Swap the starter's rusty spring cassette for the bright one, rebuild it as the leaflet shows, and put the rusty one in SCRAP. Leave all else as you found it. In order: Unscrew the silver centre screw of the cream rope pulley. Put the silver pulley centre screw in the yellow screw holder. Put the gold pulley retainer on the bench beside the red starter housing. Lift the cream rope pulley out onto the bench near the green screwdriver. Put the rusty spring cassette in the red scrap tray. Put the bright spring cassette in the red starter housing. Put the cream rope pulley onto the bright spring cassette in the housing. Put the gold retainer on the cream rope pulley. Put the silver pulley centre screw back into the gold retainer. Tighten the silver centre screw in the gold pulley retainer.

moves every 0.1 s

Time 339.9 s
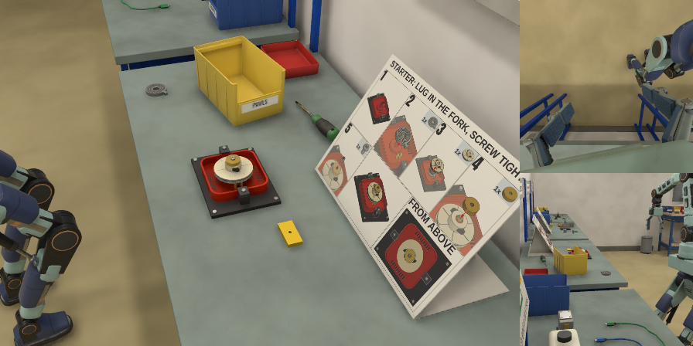C539 R346633436500600500445500583138e308534510

hold
B501499500
B503496500
B506492500
B509487500
B511483500
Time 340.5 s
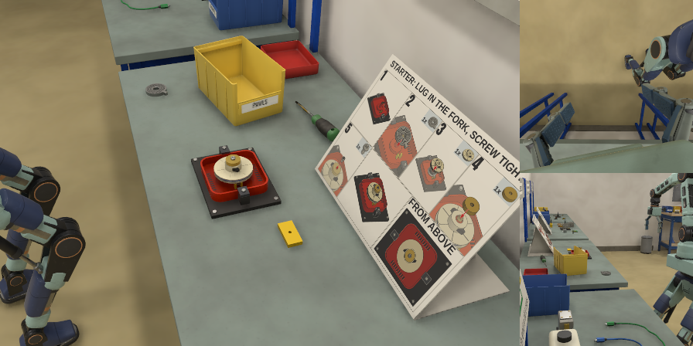C539 R350633435500600500445500584138e312534509

B514480500
B516476500
B519473500
B521470500
B522468500
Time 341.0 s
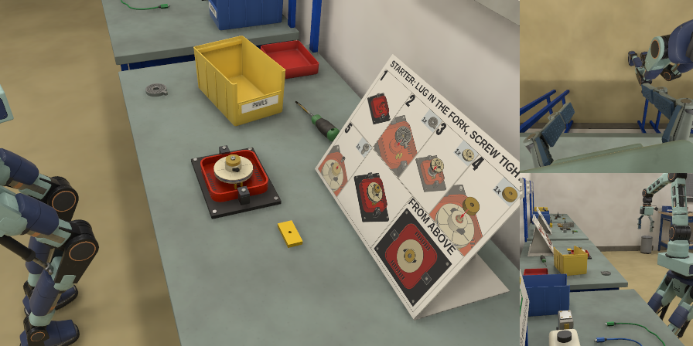C539 R365633429500600500445500584138e327534503

B524466501
B525464501
B526463500
B526462500
B527462500
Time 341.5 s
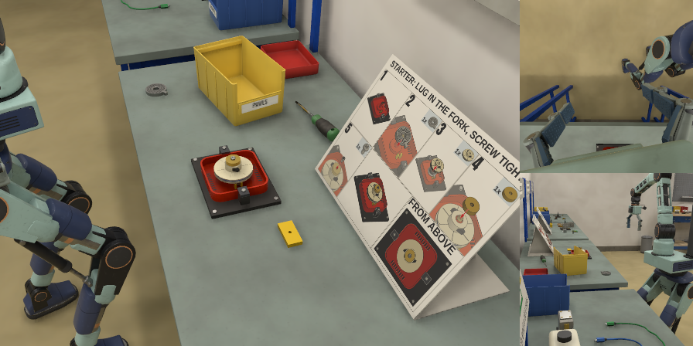C539 R387633420500600500445500583138e349534494

B526462500
B526462500
B526463500
B524465500
B523467500
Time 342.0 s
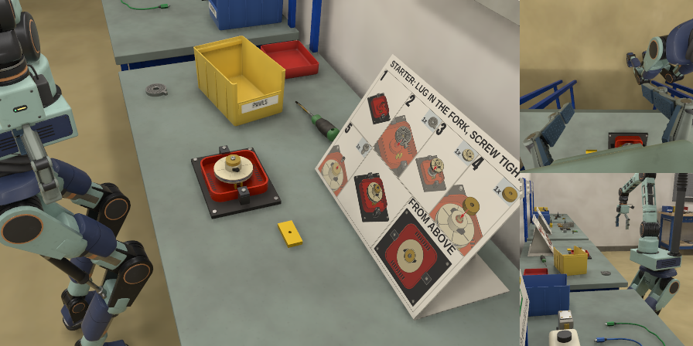C539 R410633411500600500445500583138e372534485

B521469501
B519472501
B517476500
B515479500
B513482500
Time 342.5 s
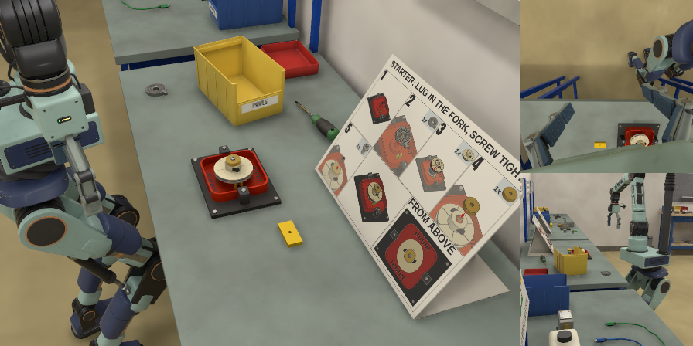C539 R427633405500600500445500583138e388534478

B510485500
B507490500
B504494500
hold
hold
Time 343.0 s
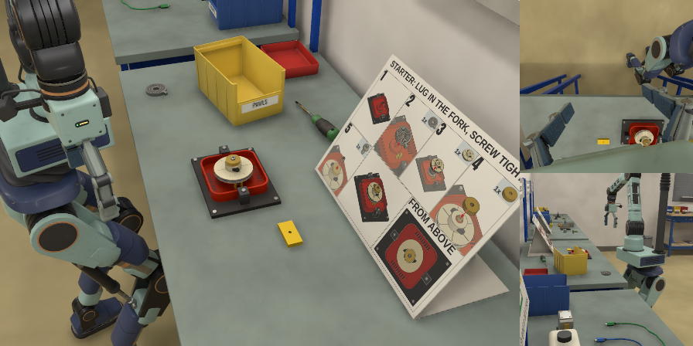C539 R432633403500600500445500583138e394534476

hold
hold
hold
R504501505500507500460
R509503511500516500460
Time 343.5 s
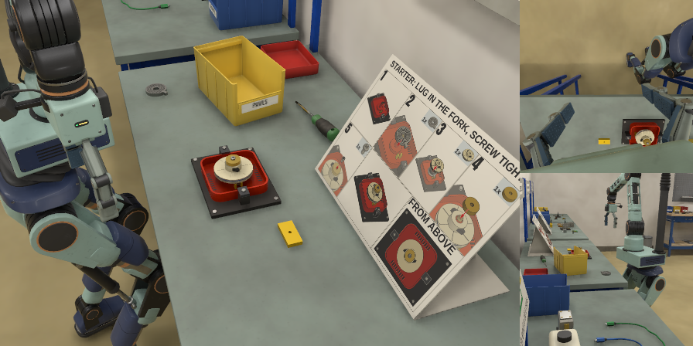C539 R432634403500600500448500586138e394534477

R515505519500526500460
R520506525500536500460
R525507530500544500460
R527508533500548500460
R528509534500550500460
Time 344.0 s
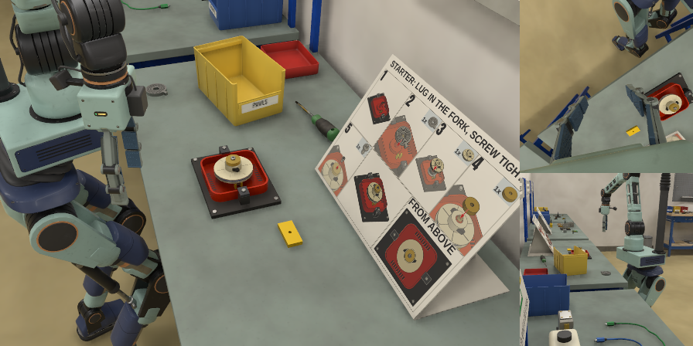C539 R444637417500600499515501599079e396533483

R528509535501551500460
R529509535501551500460
R528509535500551500472
R528509535500552499500
R528508535500551499500
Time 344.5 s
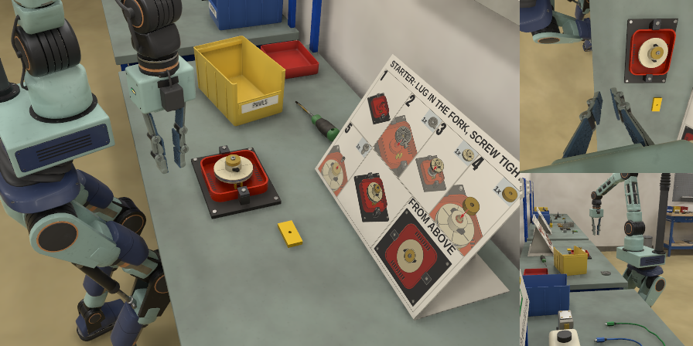C539 R459642436499600499589501546022e400532488

R528508535501551499500
R529509535501551499500e509502499
R528509534501551500500
R527509533500550500500
R527509534500549499500
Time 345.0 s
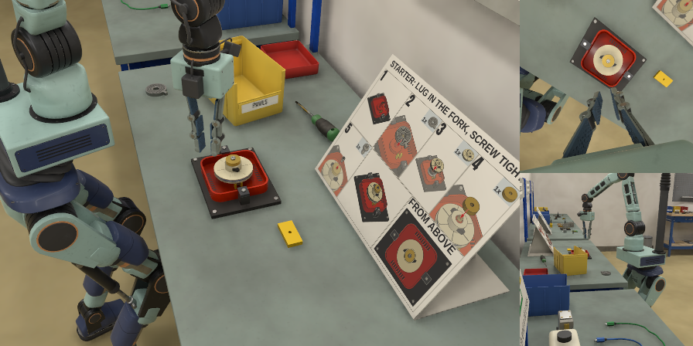C539 R474647455499600500589501455022e406533488

R526509532500547499500
R520514524500538499500
R514518516500525500500
R507516509501514499500
R503512504
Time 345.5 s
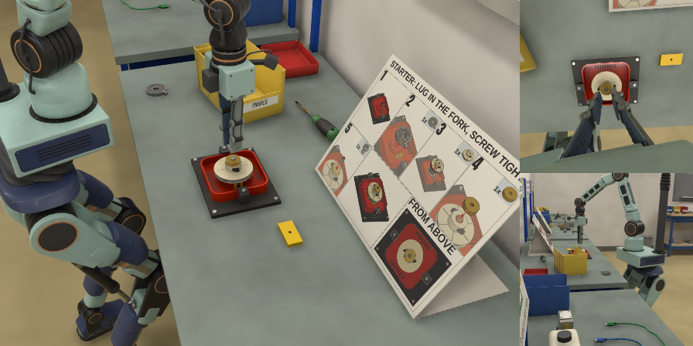C539 R484654467500600500548500412022e414536489

R500506501
R500502500500500500500
hold
hold
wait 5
R500501499500500500495
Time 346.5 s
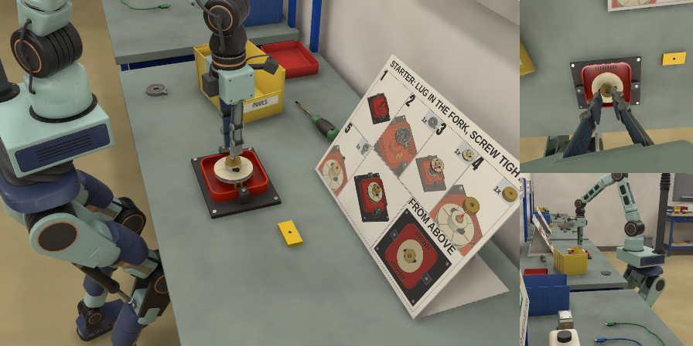C539 R484656467500600500547500412022e415536489

R500503498
R500505498
R500506499
R500506499
R500506500
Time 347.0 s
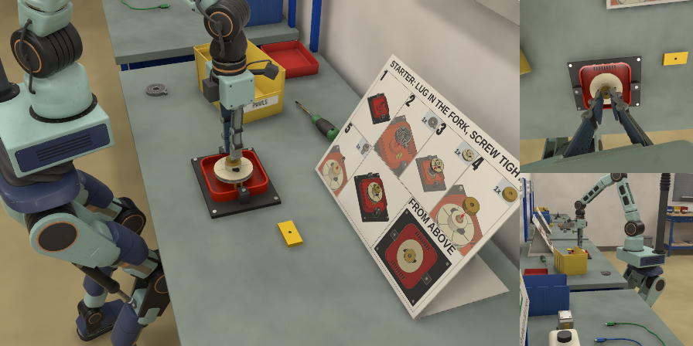C539 R484659466500600500547500412017e416537488

R500505500
R500505500
R500505500
R500504500
R500503500
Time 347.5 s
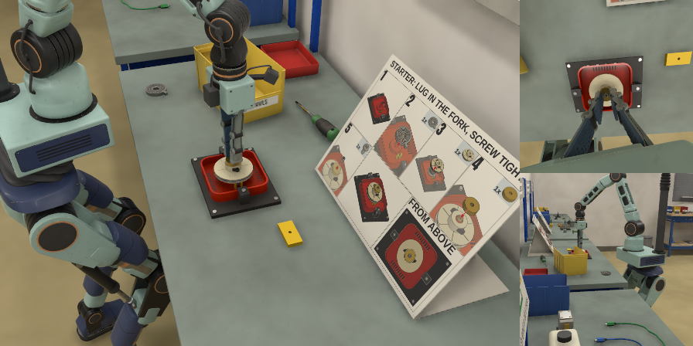C539 R484661466500600500547500412017e418537487

R500503500
R500503500
R500500500
hold
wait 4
R500500500500500500492
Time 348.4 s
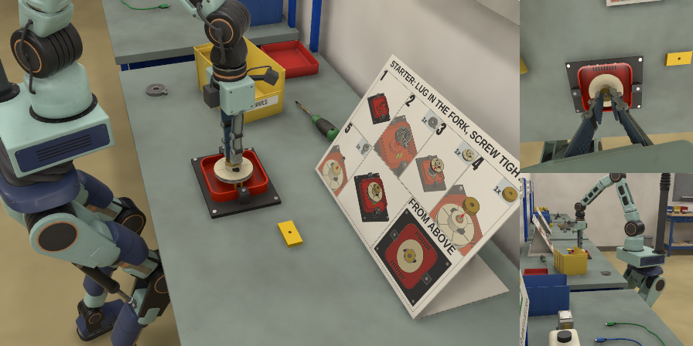C539 R484662466500600500547500412017e418537487

R500500500500500500492
R500501500500500500492
R500500500500500500490
hold
hold
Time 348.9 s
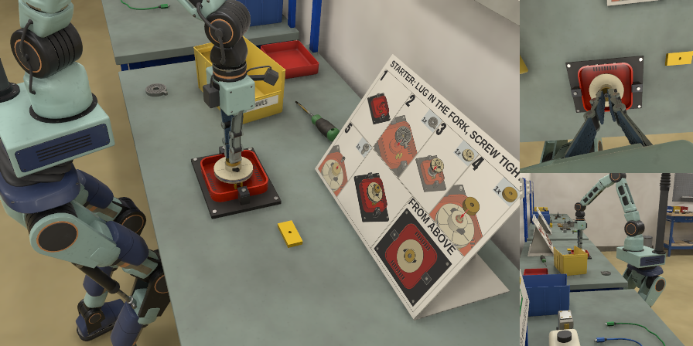C539 R484662466500600500547500412009e418537487

hold
hold
R500500500500475500500
R500500500500450500500
R500500500500441500500
R500500500500440500500
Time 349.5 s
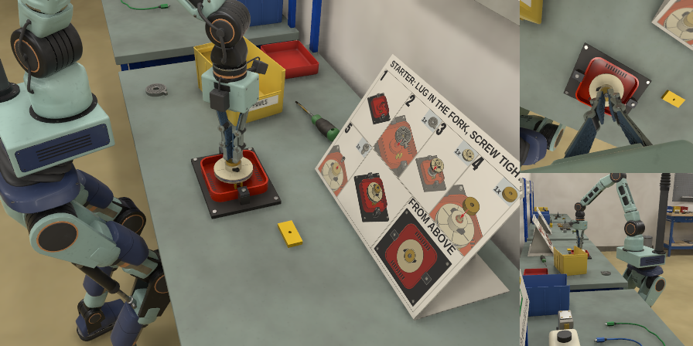C539 R484662466500600500593500463009e418538485

R500500500500439500500e496501488
R500500500500440500500
R500500500501440500500
R500500500501440500500
R501500500500440500500
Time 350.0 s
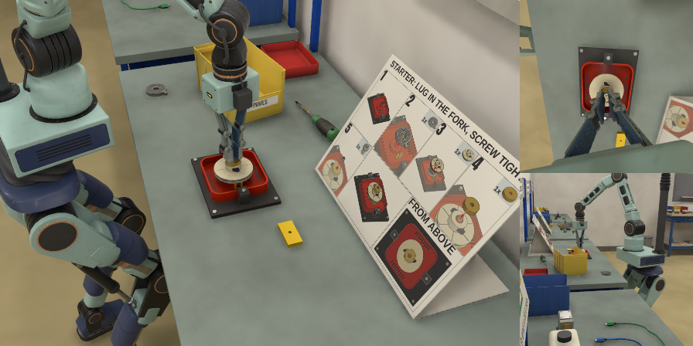C539 R484662466499600500574500568009e416538480

R501500500500440499500e495503487
R501500500500440499500
R501500500501440500500
R501500500500440500500
R501500500500440500500e495504483
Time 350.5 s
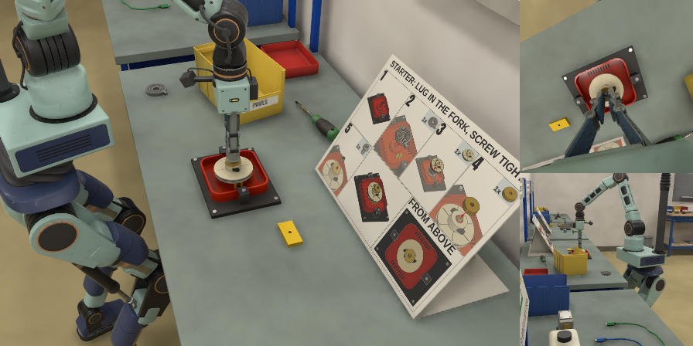C539 R484662466500600499472500596009e414540474

R501500500500440499500
R501500500501439500500
R501500500501440500500
R501500500500440499500e494509478
R501500500500441499500
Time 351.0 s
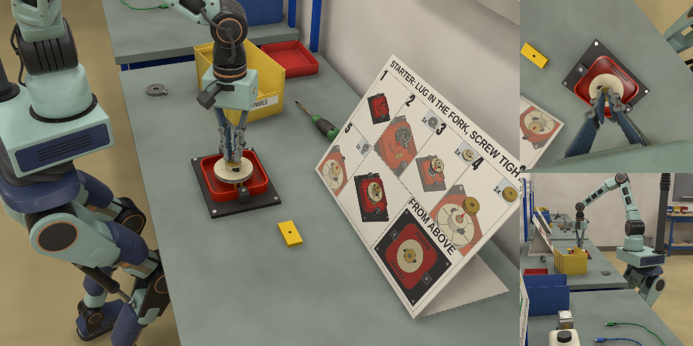C539 R484662466500600499401500515009e411543463

R501500500501440499500
R501500500501440500500
R501500500500440500500e494516474
R501500500500441499500
R501500500501445499500
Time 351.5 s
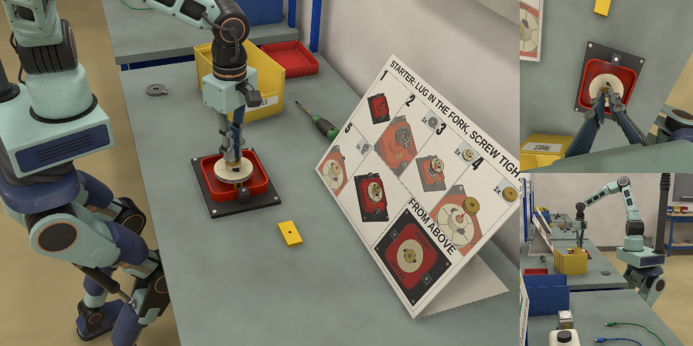C539 R484662466500600499442499418009e408550450

R501500500501465499500
hold
R501500500500498500500
hold
hold
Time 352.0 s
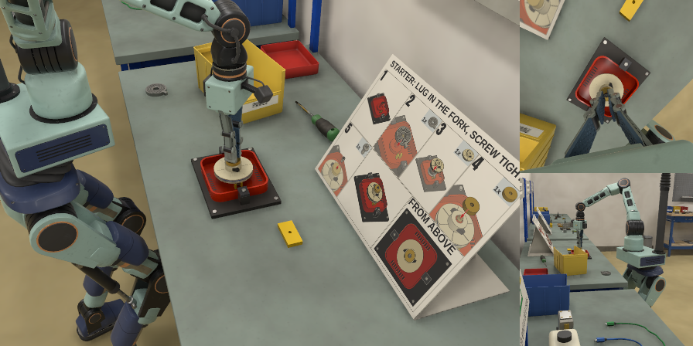C539 R484662466500600500462500408009e407553446

R501500500500501500514
R501500500500501500507
hold
hold
hold
hold
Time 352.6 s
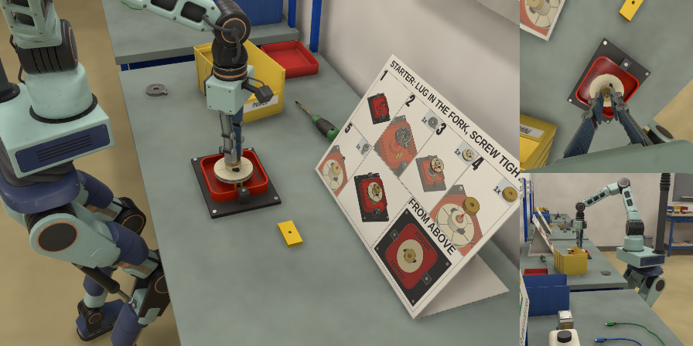C539 R484662466500600500461500408016e407553447

R499500500500525500500
R499500500500550500500
R499500500500560500500e504482524
R500500500500560500500
R500500500500559500500
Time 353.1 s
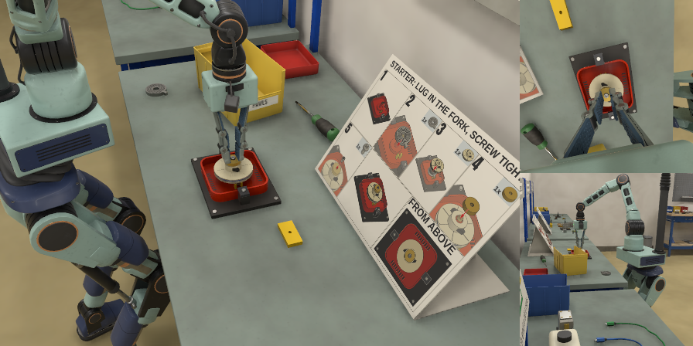C539 R484662466500600500403500475016e409546456

R500500500500559500500e505489523
R500500500500560500500
R500500500500560501500
R501500500500560501500e506494518
R500500500500560500500
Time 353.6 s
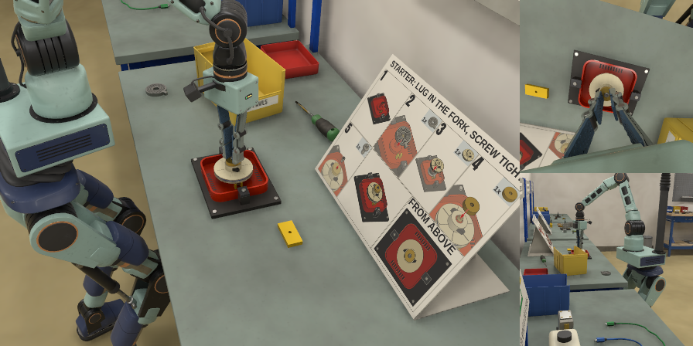C539 R484662466500600500436500577016e412541468

R499500500500560500500
R500500501500559500500e505496514
R501500500500560500500
R500500499500561501500
R500500500500560501500
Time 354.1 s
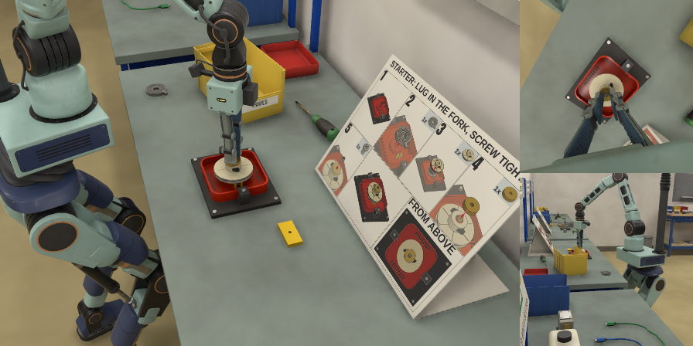C539 R484662466499600500542500591016e415539476

R500500500500560500500e503498510
R500500500500560500500
R500500500500560500500
R500500500499559500500
R499500500500560500500e502499508
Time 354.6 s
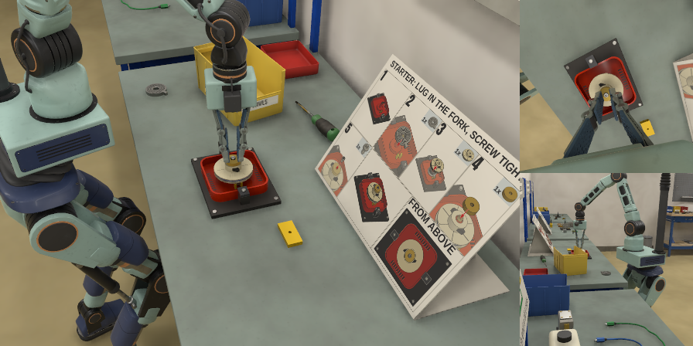C539 R484661466500600500600500502016e417538483

R500500500500559500500
R500500500500560500500
R501500501500559500500
R500500500500556500500
R500500500500535500500
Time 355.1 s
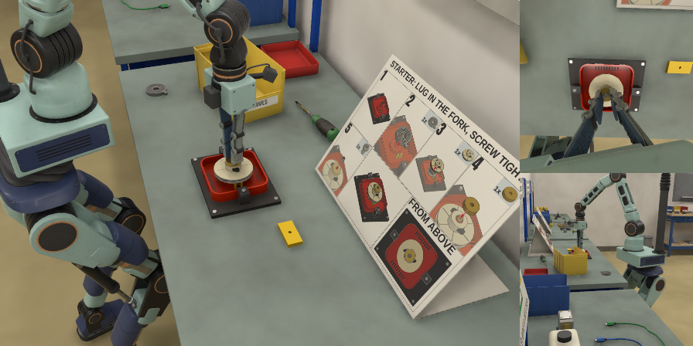C539 R484661466500600500551500414016e418537488

R500500500500514500491
hold
R500500500500499500500
hold
hold
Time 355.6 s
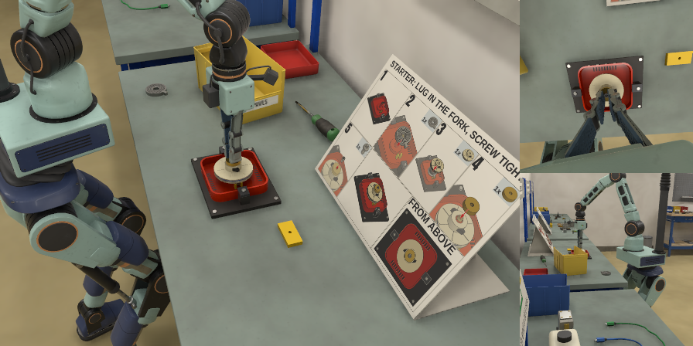C539 R484662466500600500547500412010e418537488

R500500500500475500497e498501493
R500500500500450500500
R500500500500441500500
R500500500500440500500
R500500500500441500500e497501489
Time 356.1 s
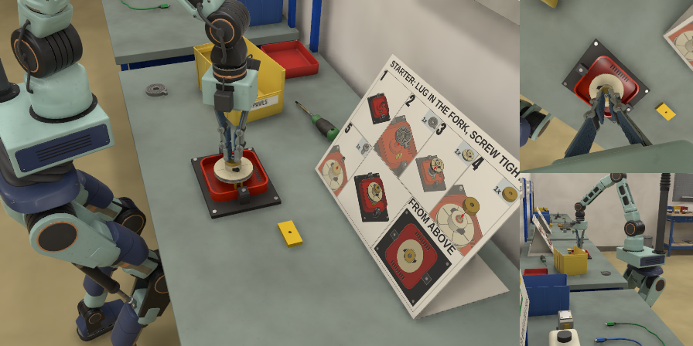C539 R484662466500600500599500485009e417538484

R500500500500440500500
R500500500500440500500
R500500500500440500500
R500500499501440500500e496502487
R500500499501439500500
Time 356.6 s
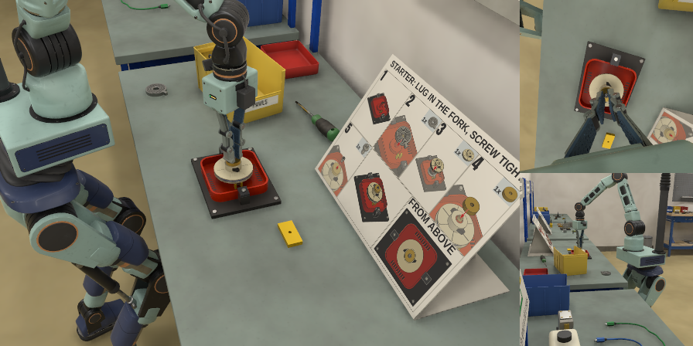C539 R484661466499600500556500583009e415538479

R500500500500440500500
R500500500500441499500e495503487
R500500500500440500500
R500500500500440500500
R500500500500440500500e495505483
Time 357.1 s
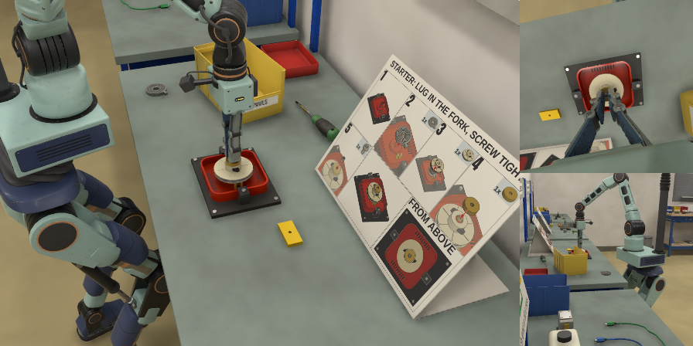C539 R484661466500600499450500587009e413540472

R500500500500439500500
R500500500500440500500
R500500500501440500500
R500500500501441500500e493510477
R500500500500441499500
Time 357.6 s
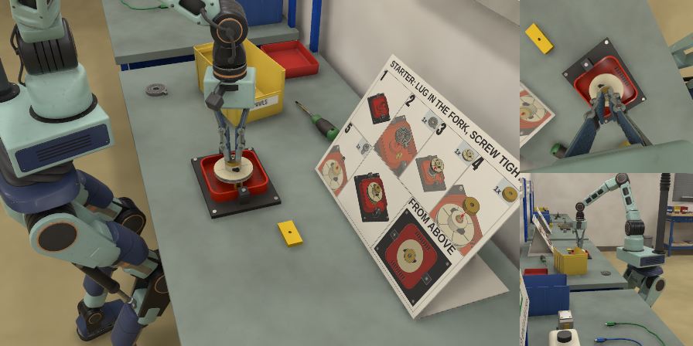C539 R484661466500600500400500492009e410544462

R500500500500440499500
R500499500500441500500e494515473
R500499500500440500500
R500499500501444500500
R500499500501464500500
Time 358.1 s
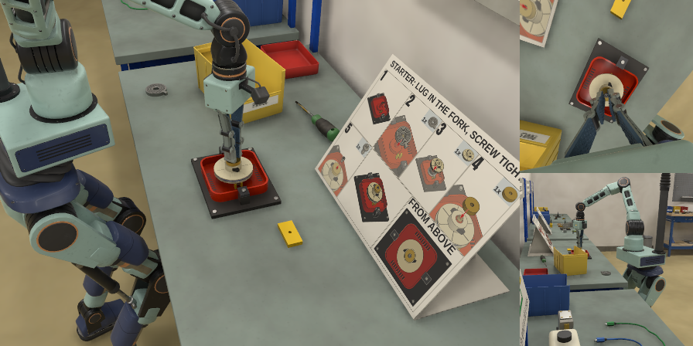C539 R484661466500600500458500409009e407552448

R500499500501487500507
hold
R500500500500501500500
hold
R500501500500501500500
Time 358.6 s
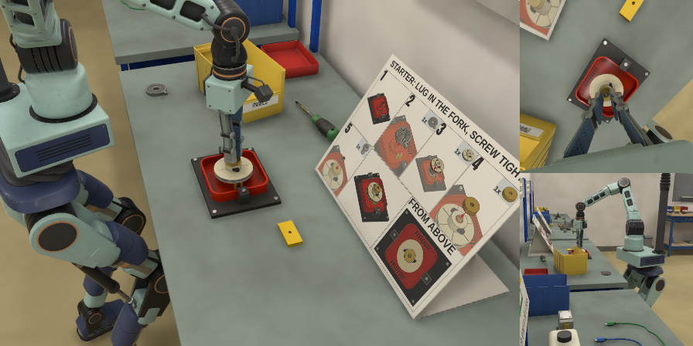C539 R484661466500600500462500408017e407553447

hold
hold
R499500501500525500500
R499500501500550500500
R500499500500559500500e504483525
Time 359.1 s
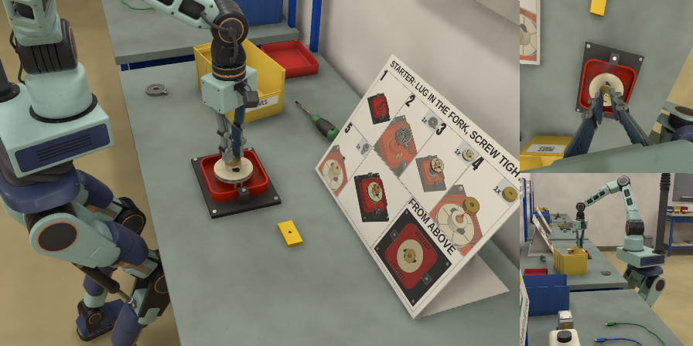C539 R484661466500600500423500436017e408549452

R500500499500560500500
R500500499500560500500
R501500501500560500500e506489522
R501500500500560500500
R500500499500559501500
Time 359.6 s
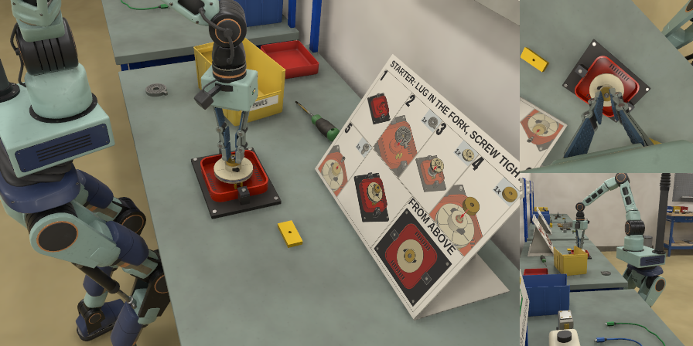C539 R484662466500600500409500541017e411542464

R500499500500559501500
R500499501500561500500e504494517
R500500500500561500500
R499501500500560500500
R500500500500560500500
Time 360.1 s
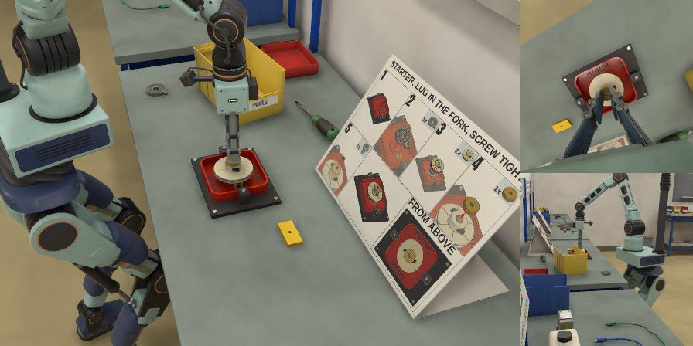C539 R484661466500600500498500600017e414539474

R500500500500560501500e504498511
R500500500500559501500
R500500500500560500500
R500500500500559500500
R500500500500561500500e503498509
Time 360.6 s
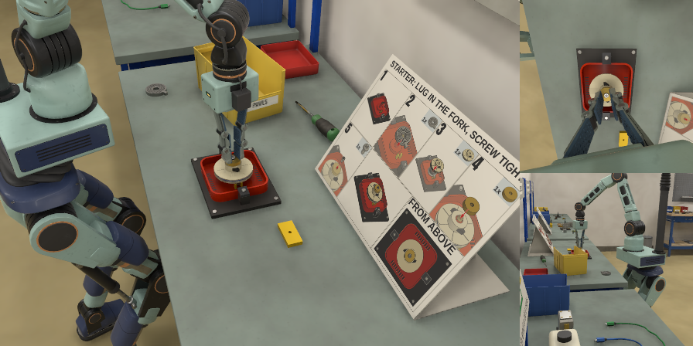C539 R484661466500600501589500546017e416538480

R500500500500560500500
R500500500500560500500
R500500500500560501500
R500500500500560501500e503500507
R500500500499560500500
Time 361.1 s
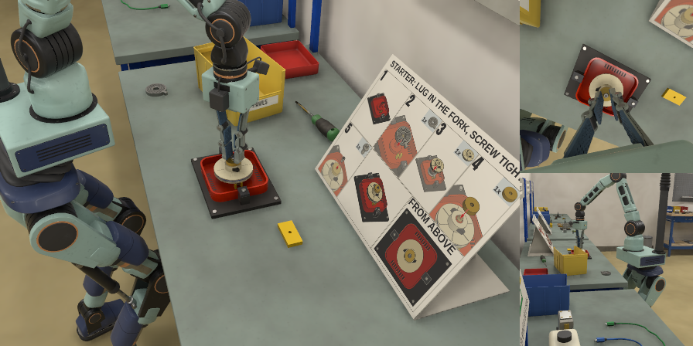C539 R484661466500600501580500440017e418538485

R500500500499557500500
R500500501500536500500
R500500500500513500491
R500500499500502500500
R500500500500499500500
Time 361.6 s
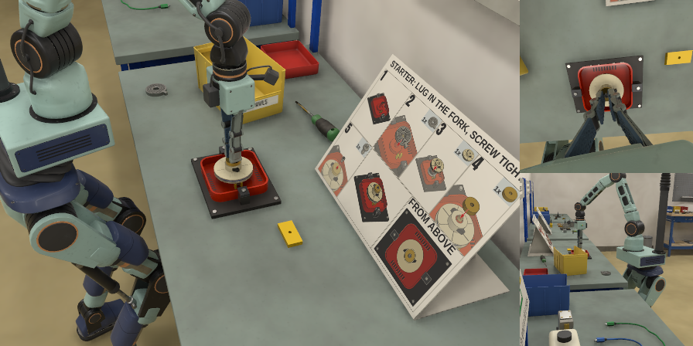C539 R484661466500600500546500411010e418537488

hold
R500500500500499500500
R500500500500499500497
hold
hold
hold
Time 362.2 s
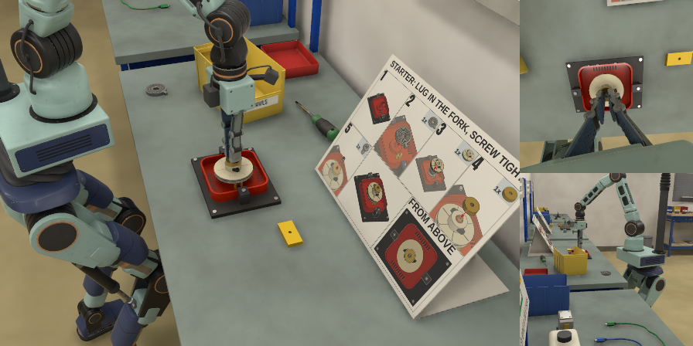C539 R484661466500600500547500412009e418537488

R500500500500475500500
R500500500500450500500
R500500499500440500500e496501489
R500500499500441500500
R500500499500440500500
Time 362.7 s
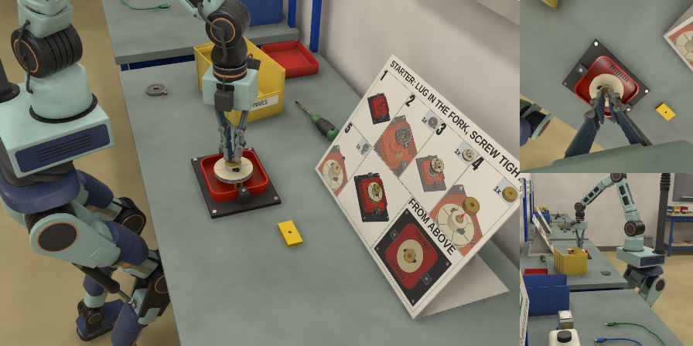C539 R484661466500600500599500484009e417538484

R500500499500440500500
R500500499500440500500e496501488
R500500499501441500500
R500500499501439500500
R500500499500439499500
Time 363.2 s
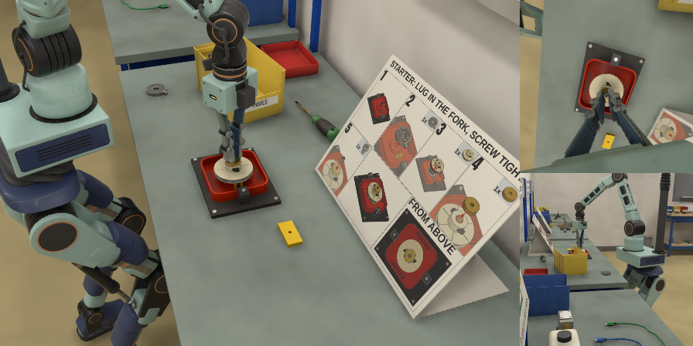C539 R484661466500600500557500582009e415538479

R500500499500440499500
R501500500500441500500e496503486
R501500500500440500500
R501500500500440500500
R500499500500440500500e495505484
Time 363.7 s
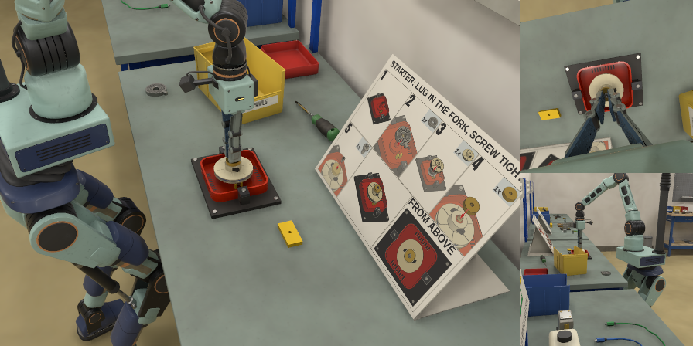C539 R484661466499600500451500587009e413540472

R500499500500441499500
R500499500500440499500
R500499500500440500500e495508479
R500499500500439500500
R500499500501441500500
